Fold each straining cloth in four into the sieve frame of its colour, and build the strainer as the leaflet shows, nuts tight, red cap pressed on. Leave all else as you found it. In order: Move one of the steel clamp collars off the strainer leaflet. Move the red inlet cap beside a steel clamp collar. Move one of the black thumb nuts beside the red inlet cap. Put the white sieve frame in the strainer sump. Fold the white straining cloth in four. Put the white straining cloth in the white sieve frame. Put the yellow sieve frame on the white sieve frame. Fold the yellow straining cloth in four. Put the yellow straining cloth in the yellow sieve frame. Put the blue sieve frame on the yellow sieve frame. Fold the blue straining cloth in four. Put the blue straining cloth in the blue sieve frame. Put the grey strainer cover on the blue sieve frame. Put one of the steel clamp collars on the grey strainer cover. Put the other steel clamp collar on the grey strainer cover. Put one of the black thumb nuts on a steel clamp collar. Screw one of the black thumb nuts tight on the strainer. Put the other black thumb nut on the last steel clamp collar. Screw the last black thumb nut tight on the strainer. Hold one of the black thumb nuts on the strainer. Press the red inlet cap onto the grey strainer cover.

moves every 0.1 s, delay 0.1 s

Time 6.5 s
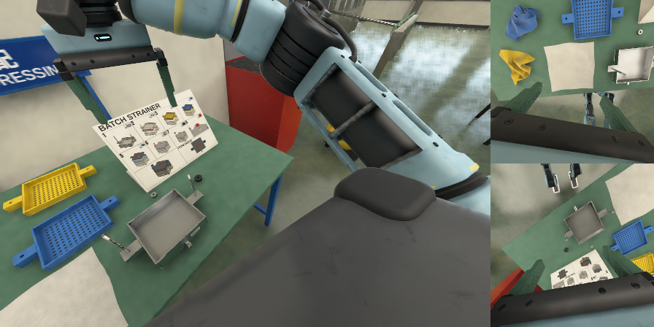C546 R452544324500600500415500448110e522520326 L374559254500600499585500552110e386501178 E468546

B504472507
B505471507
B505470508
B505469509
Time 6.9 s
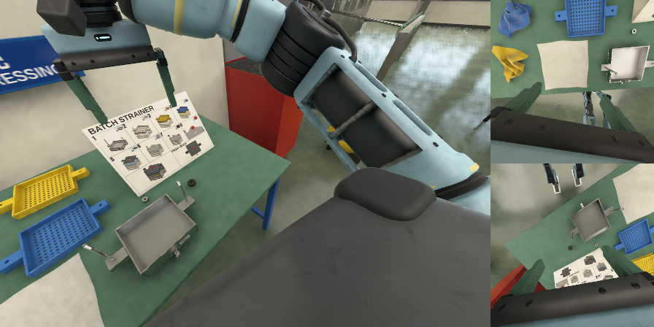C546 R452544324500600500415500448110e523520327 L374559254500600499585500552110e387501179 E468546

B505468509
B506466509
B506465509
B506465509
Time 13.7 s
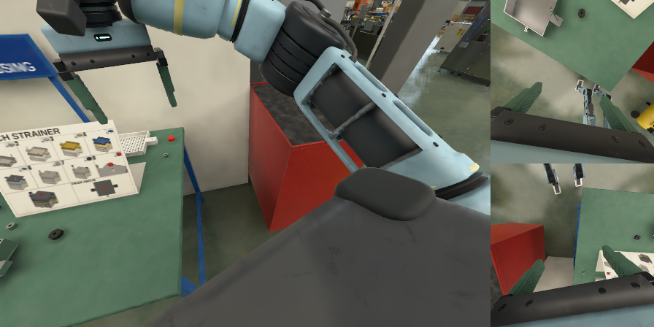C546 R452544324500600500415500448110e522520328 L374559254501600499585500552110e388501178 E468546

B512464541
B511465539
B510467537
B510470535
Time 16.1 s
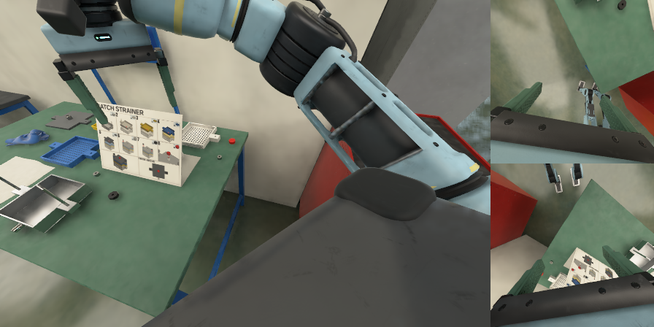C546 R452544324500600499415500448110e522520325 L374559254500600499585500552110e386501177 E468546

B500500501
B502499504
B503498506
B503497507
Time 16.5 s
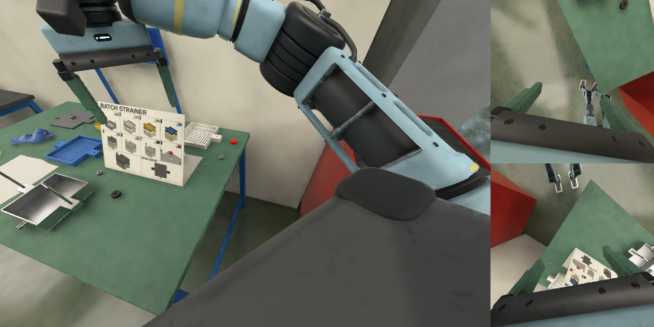C546 R452544324500600500415500448110e522520327 L374559254500600499585500552110e386501178 E468546

B504497508
B504496510
B505496511
B505496512
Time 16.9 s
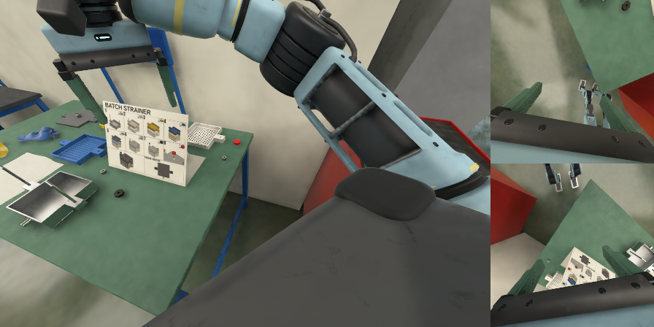C546 R452544324500600500415500448110e522520326 L374559254500600499585500552110e386501178 E468546

B506495514
B506495515
B506495515
B507494515
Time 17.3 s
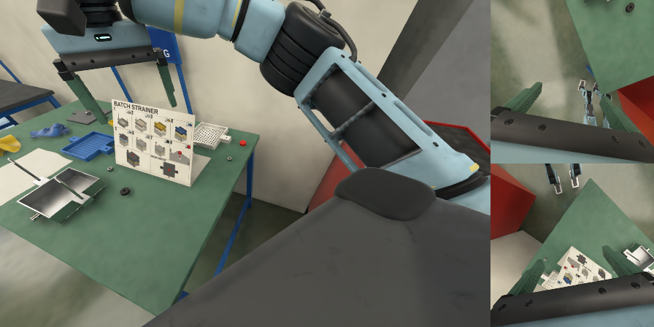C546 R452544324500600500415500448110e522520326 L374559254501600499585500552110e386501178 E468546

B507494516
B507494517
B507494518
B508494518
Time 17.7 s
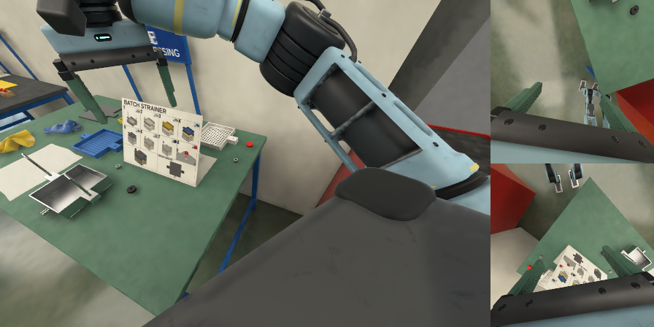C546 R452544324500600500415500448110e522520326 L374559254501600499585500552110e386501178 E468546

B508494518
B508494517
B507493517
B507494517
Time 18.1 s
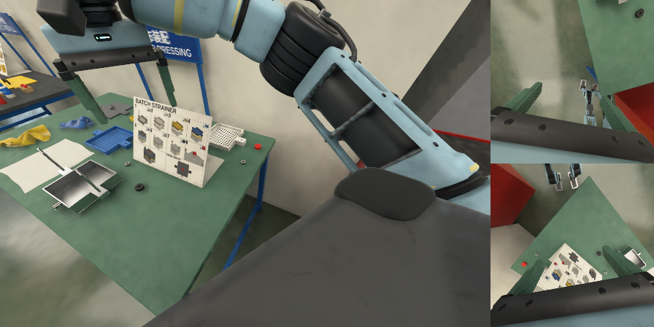C546 R452544324500600500415500448110e522520327 L374559254501600499585500552110e386501178 E468546

B507494517
B507494516
B506495515
B506495514
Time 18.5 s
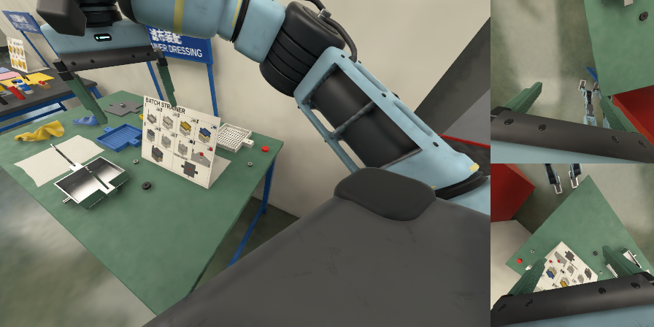C546 R452544324500600500415500448110e522520327 L374559254501600499585500552110e386501178 E468546

B506495513
B505495513
B505496512
B505497510
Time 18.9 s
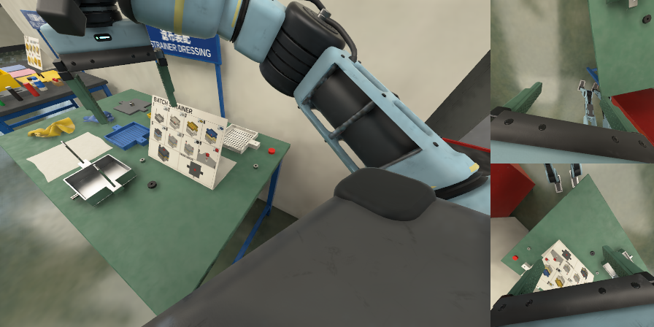C546 R452544324500600500415500448110e522520326 L374559254501600499585500552110e386501178 E468546

B504497508
B503497507
B502498506
B502499505
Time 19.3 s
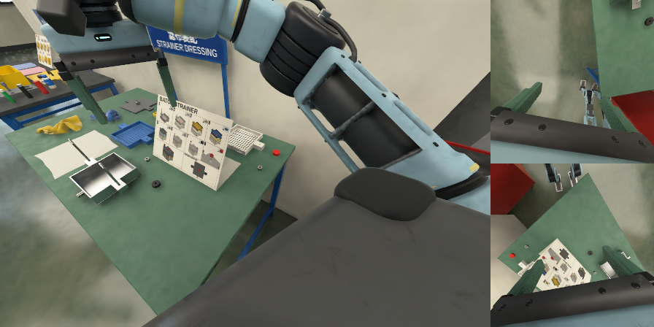C546 R452544324500600500415500448110e522520326 L374559254501600499585500552110e386501178 E468546

hold
B500499501
hold
hold
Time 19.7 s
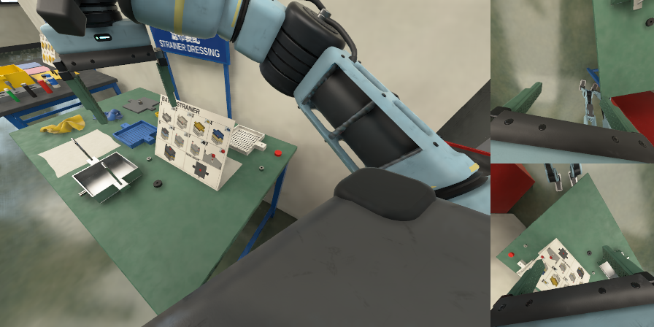C546 R452544324500600500415500448110e523520326 L375559254501600499585500552110e386501178 E468546

hold
hold
hold
hold
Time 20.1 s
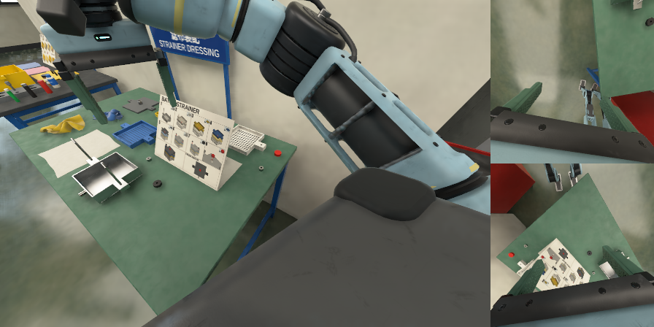C546 R452544324500600500415500448110e523520326 L374559254501600499585500552110e386501178 E468546

hold
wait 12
R505502503500500500460e509498503
R512504507500501500460e516494506
R520505512500502500460e525491508
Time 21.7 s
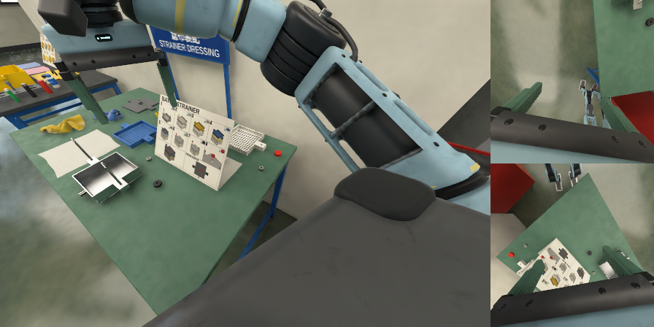C546 R454544325500600500415500448096e526519327 L375559254501600499585500552110e386501178 E468546

R526507515500502500461e532488509
R531508518500502500500e539485508
R535513521499503500500e540492509 Le501498501
R536510522500503500500e539499509
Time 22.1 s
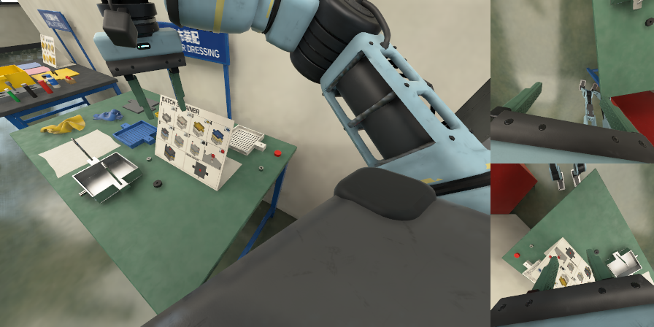C546 R464548331501600500413501450050e537516331 L374560254501600499585500552110e385501179 E468546

R537513522500503500500
R536509522500503500500
R536511521500503500500
R536512521500503500500
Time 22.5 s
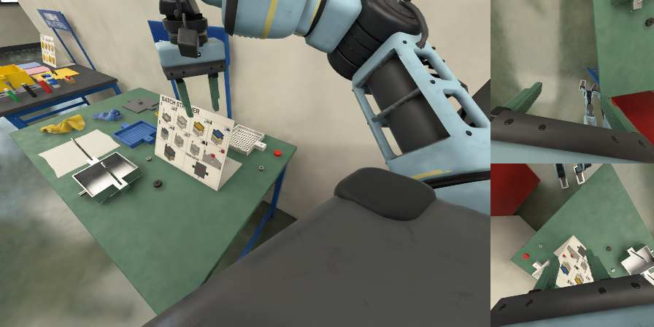C546 R480552340500600500411500454050e554517334 L374559254501600499585500552110e386500178 E468546

R536511522500503500500
R536511522500503499500e533508501
R536511522500503499500e532508499
R536511522500503500500e531510498
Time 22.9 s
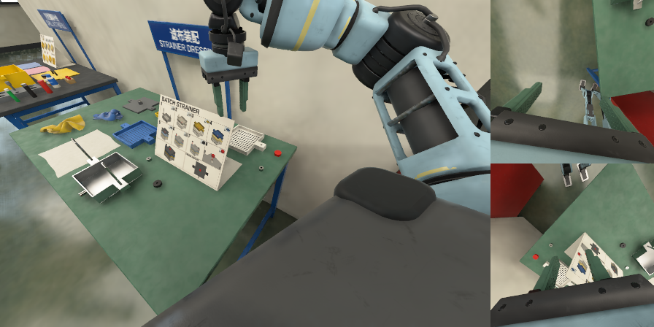C546 R498558351500600500409500459050e572523336 L374559254501600499585500552110e386500178 E468546

R536512522500503500500e529513498
R533514521500502500500e526511497
R529518520500502500500
R523522520500503500500
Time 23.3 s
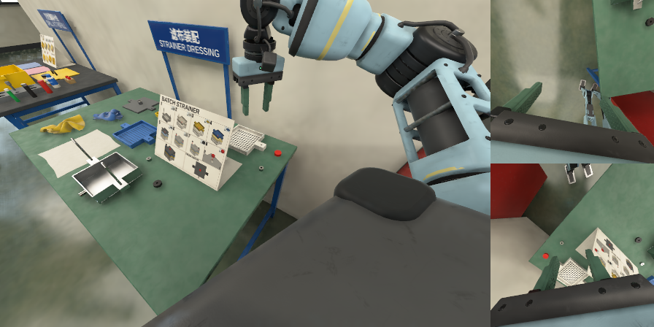C546 R511563359500600500407500462050e582527335 L374559254501600499585500552110e386500178 E468546

R517528520
R510533519500502499500
R506537518
R503539518501501500500
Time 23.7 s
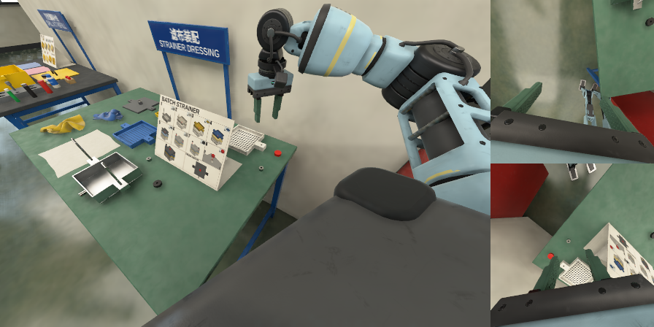C546 R519575368500600499406500465050e587533335 L374559254501600499585500552110e386500178 E468546

R502540518501501500500
R502540518500502500500
R502540517
R502540516501501501500
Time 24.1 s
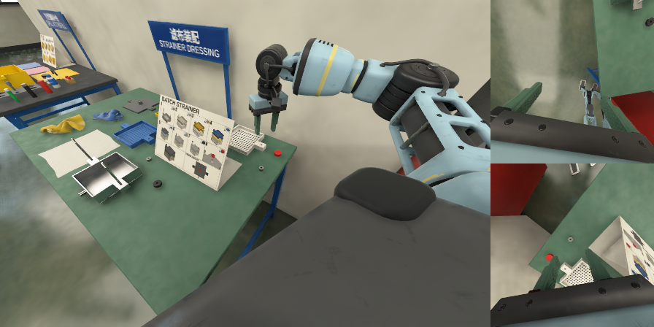C546 R520595376501600499405500468050e585542337 L374559254500600499585500552110e386500178 E468546

R501540513501501501500
R501541510
R500542507500501500500
R500543504
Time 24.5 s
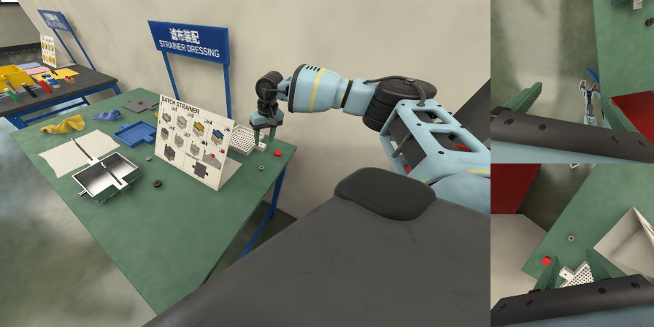C546 R521610381500600500405500468050e584548337 L374559254500600499585500552110e386500178 E468546

R499542502
R499537501e494512501
R499530500
R500521500
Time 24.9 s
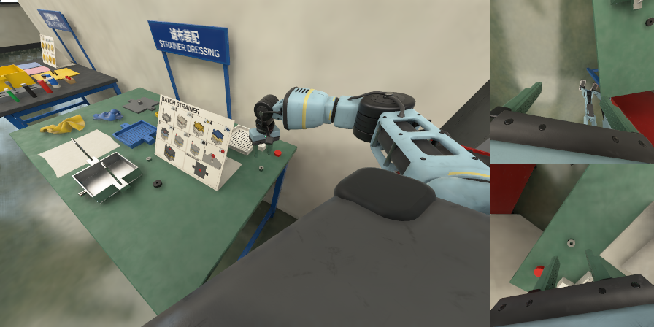C546 R521628382500600499405500469050e581555338 L374559254500600499585500552110e386500178 E468546

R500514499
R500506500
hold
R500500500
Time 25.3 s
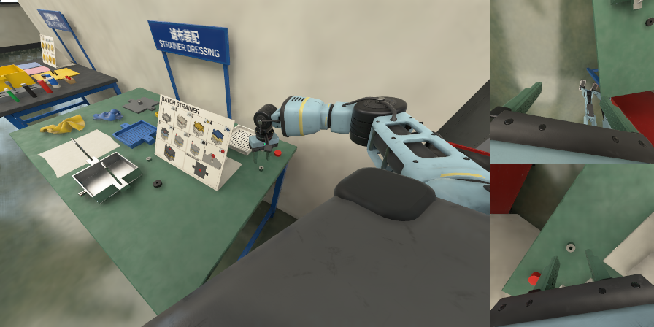C546 R521635382500600500405500469050e580557338 L374559254500600499585500552110e386500178 E468546

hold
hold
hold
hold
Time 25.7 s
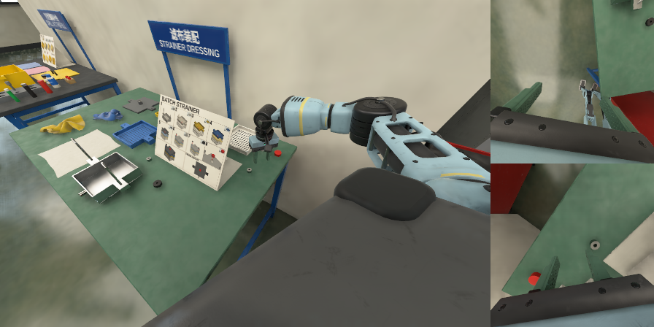C546 R521635382500600500405500469050e580557338 L374559254500600499585500552110e386500178 E468546

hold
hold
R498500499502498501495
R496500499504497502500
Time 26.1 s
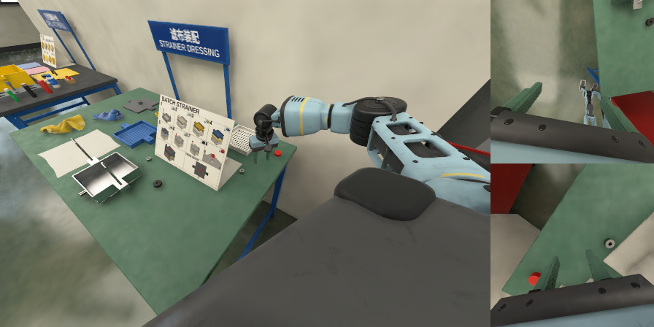C546 R521635382500600500405500469050e580557338 L374559254501600499585500552110e386500178 E468546

R494501498505496502500
R493501497507495503500
R491501497509493504500
R490501496510492505500
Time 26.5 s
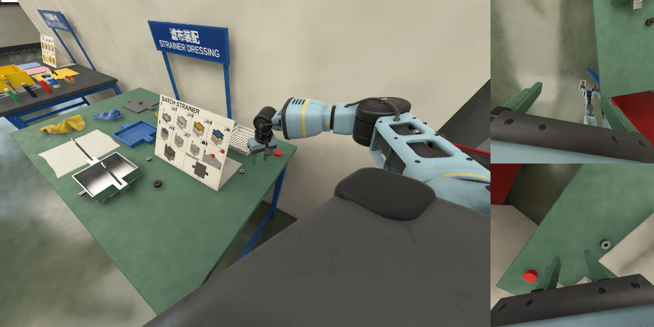C546 R518635381496600508407499463045e582557338 L374559254501600499585500552110e386500178 E468546

R489501495511492505500
R488501496511492505500
R486502496510491505500
R485504496509490505500
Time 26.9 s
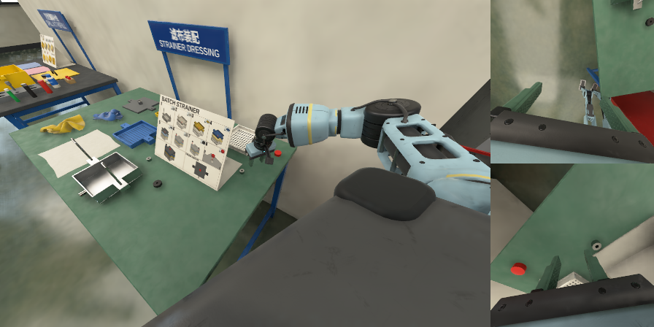C546 R513635379486596524413500451045e587558336 L374559254501600499585500552110e386500178 E468546

R482507496507489505500
R480509497506488505500
R482509497505489504500
R485508498504492503500
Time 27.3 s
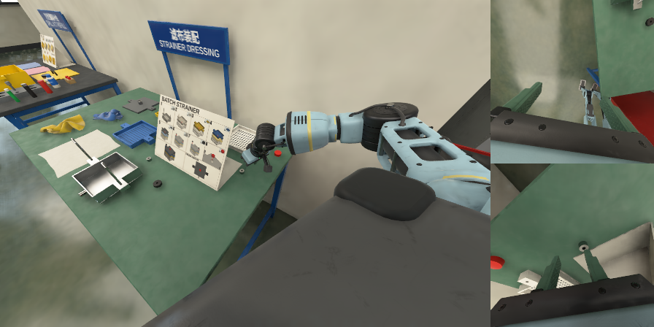C546 R505639378475592531423500437045e586561336 L374559254501600499585500552110e386500178 E468546

R489506499503494502500
R492504499501496501500
hold
hold
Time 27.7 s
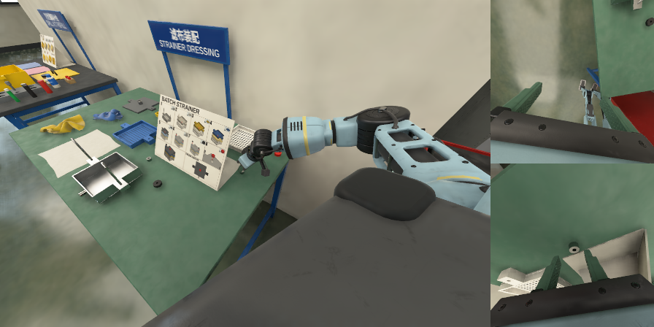C546 R500641377470590531428500431045e584562336 L374559254500600499585500552110e386500178 E468546

hold
R499503501
R498505501501500500500
R497508502
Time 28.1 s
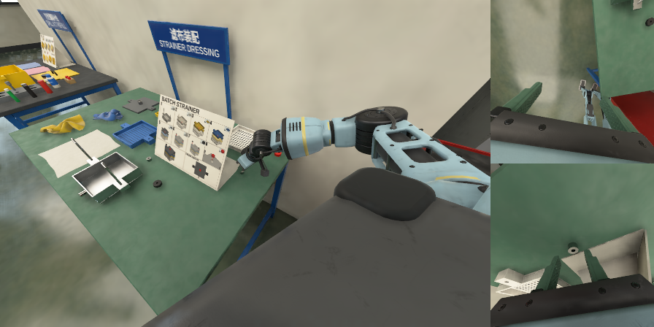C546 R500642378470590531428500431045e584562336 L374559254500600499585500552110e386500178 E468546

R496510502
R496509502
R498506502500500501500
hold
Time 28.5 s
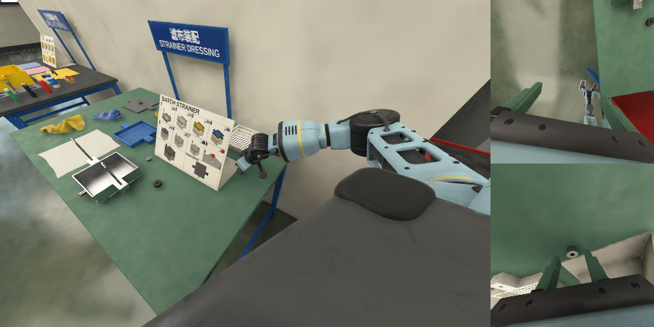C546 R499646378470590532428500431045e581565337 L374559254501600499585500552110e386500178 E468546

R500501500
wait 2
R500501499
R500502499
R500503500
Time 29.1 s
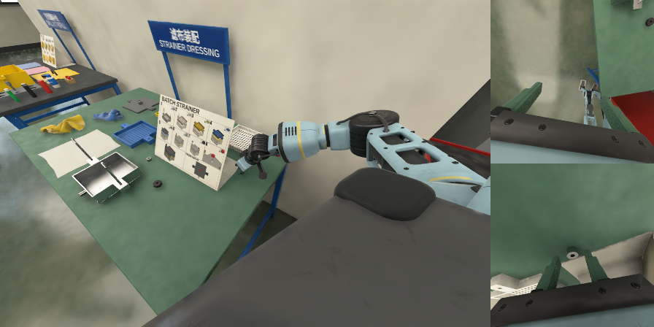C546 R499646378469590532428500431045e581565337 L374559254500600499585500552110e386500178 E468546

R499504500
R499504500
R500504500
R500503500500500499500e497498501
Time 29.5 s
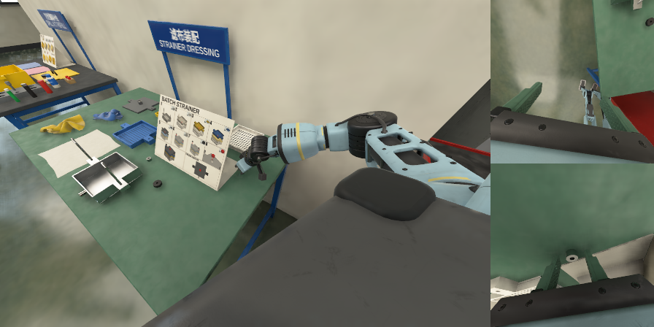C546 R498648378469590532428500431045e581566337 L374559254501600499585500552110e386500178 E468546

R500503500e496498502
R499503501
R500505500
R500500500 L500500500
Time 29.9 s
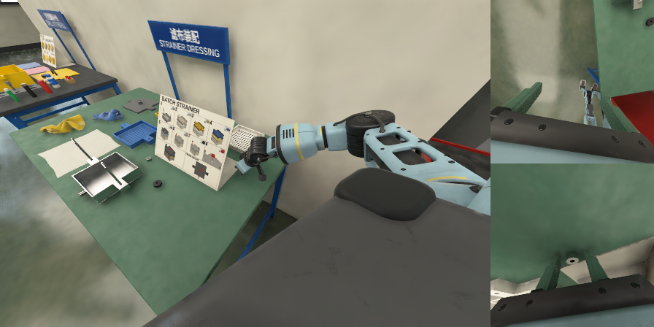C546 R498649378470590532428500431045e580565337 L375559254501600499585500552110e386500178 E468546

hold
hold
hold
hold
hold
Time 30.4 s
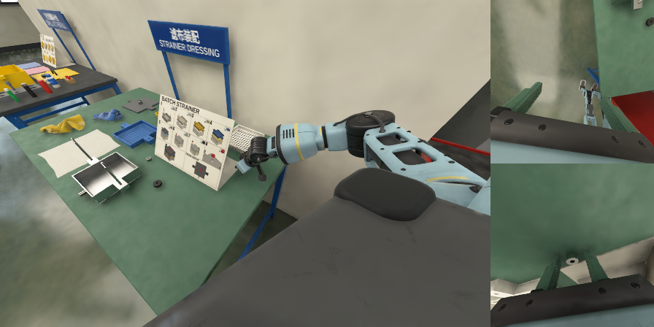C546 R498649378470590532428500431045e580565337 L375559254501600499585500552110e386500178 E468546

R500499500500500500493
hold
R500499500500500500493
R500500500500500500493
hold
